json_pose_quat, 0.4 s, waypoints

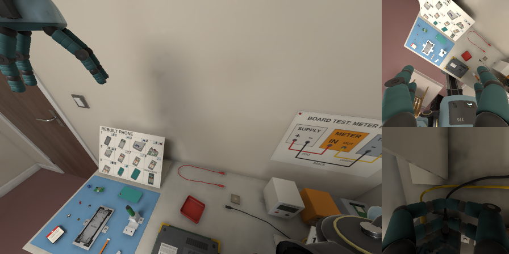R 5 -725 846, -17 -22 -96, 54 80 -27, 0, tips 19 -5 108, 19 6 108, -19 11 108, -19 -10 107. L 473 120 1464, 0 0 -100, 0 -100 0, 112, tips 19 66 131, 19 -66 131, -19 -66 131, -19 66 131. Base. Camera 135 -33 1543, 75 -27 -61, -34 -94 0
{"right": {"position": [0.005, -0.725, 0.846], "rotation": [0.048, -0.292, -0.947, 0.129], "gripper": 0.000, "thumb": [0.019, -0.005, 0.108], "index": [0.019, 0.006, 0.108], "middle": [-0.019, 0.011, 0.108], "ring": [-0.019, -0.010, 0.107]}, "left": {"position": [0.473, 0.120, 1.464], "rotation": [0.001, -1.000, 0.000, 0.000], "gripper": 0.112, "thumb": [0.019, 0.066, 0.131], "index": [0.019, -0.066, 0.131], "middle": [-0.019, -0.066, 0.131], "ring": [-0.019, 0.066, 0.131]}, "base": [0.000, 0.000, 0.000]}

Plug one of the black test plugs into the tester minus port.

{"right": {"position": [0.007, -0.725, 0.854], "rotation": [0.049, -0.291, -0.947, 0.129], "gripper": 0.019, "thumb": [0.019, -0.018, 0.109], "index": [0.019, 0.019, 0.109], "middle": [-0.019, 0.018, 0.109], "ring": [-0.019, -0.017, 0.109]}, "left": {"position": [0.472, 0.121, 1.464]}}
